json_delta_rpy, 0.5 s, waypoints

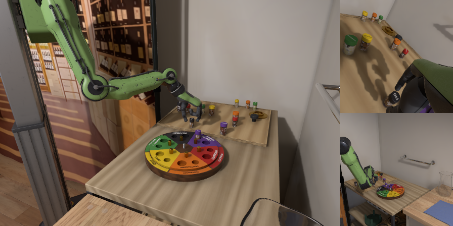R 525 -328 51, 0 0 -100, 87 -49 0, 22, tips 15 21 125, 15 73 125, 7 44 74, -10 40 66. Base. Camera 52 -1063 444, 41 83 -38, 89 -45 -2

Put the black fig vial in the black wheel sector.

{"arm": {"position": {"x": 0.0, "y": -0.2, "z": -0.1}, "rotation": {"roll": -0.1, "pitch": 0.0, "yaw": 0.0}, "grip": 0.12, "thumb": {"thumb_x": 0.1, "thumb_y": 7.9, "thumb_z": 0.0}, "index": {"index_x": 0.1, "index_y": -6.9, "index_z": 0.0}, "middle": {"middle_x": 0.0, "middle_y": 0.2, "middle_z": -0.6}, "ring": {"ring_x": 0.0, "ring_y": 0.0, "ring_z": 0.1}}}
